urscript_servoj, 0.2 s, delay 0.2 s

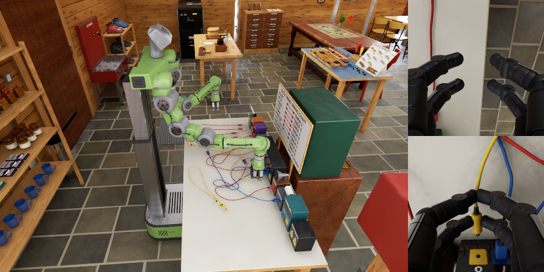R joints 16 20 37 40 137 123 31, 579 -344 846, -3 0 -100, 0 100 0, 0, tips 18 -3 145, 18 6 146, -18 12 145, -18 -10 146. L joints 34 -18 63 70 65 -154 -59, 399 412 903, 0 0 -100, 0 100 0, 30, tips 18 23 147, 18 -23 147, -18 -23 147, -18 23 147. Torso joints 726. Base. Camera 239 -1412 1918, 3 82 -57, 100 -5 -3
servoj([0.2819, 0.3487, 0.6509, 0.7037, 2.3856, 2.1509, 0.5428]) # right
rq_move(255) # right
set_thumb([0.018, -0.003, 0.145]) # right
set_index([0.018, 0.006, 0.146]) # right
set_middle([-0.018, 0.012, 0.145]) # right
set_ring([-0.018, -0.010, 0.146]) # right
servoj([0.5934, -0.3191, 1.1013, 1.2262, 1.1393, -2.6906, -1.0226]) # left
rq_move(194) # left
set_thumb([0.018, 0.023, 0.147]) # left
set_index([0.018, -0.023, 0.147]) # left
set_middle([-0.018, -0.023, 0.147]) # left
set_ring([-0.018, 0.023, 0.147]) # left
set_torso([0.726])
set_base([0.000, 0.000, 0.0000])

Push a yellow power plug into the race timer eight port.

servoj([0.2743, 0.4473, 0.5536, 0.6764, 2.4532, 2.0607, 0.6247]) # right
set_thumb([0.019, 0.027, 0.123]) # right
set_index([0.018, -0.038, 0.108]) # right
set_middle([-0.018, -0.032, 0.113]) # right
set_ring([-0.018, 0.035, 0.110]) # right
servoj([0.5926, -0.3174, 1.1002, 1.2250, 1.1386, -2.6901, -1.0226]) # left
